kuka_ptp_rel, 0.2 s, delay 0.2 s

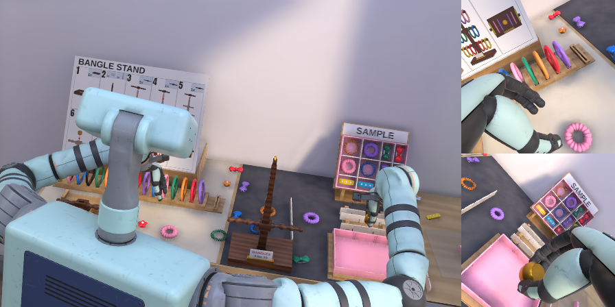R joints 65 67 -31 80 97 -81 28, 651 -353 935, 0 0 -100, 96 28 0, 21, tips 13 23 105, 17 56 105, 4 56 105. L joints 55 54 -33 104 85 -98 107, 572 195 849, -13 -41 -90, -90 -33 28, 40, tips 12 -13 105, 18 -66 106, 4 -65 105. Torso joints 172. Base. Camera -542 -430 1801, 79 31 -53, 41 -91 9

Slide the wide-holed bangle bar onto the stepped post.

R: GRIP(6.3)
L: PTP_REL {A1 -3.96, A2 3.90, A3 3.45, A4 -4.20, A5 4.99, A6 2.91, A7 -8.93}
L: GRIP(39.7)
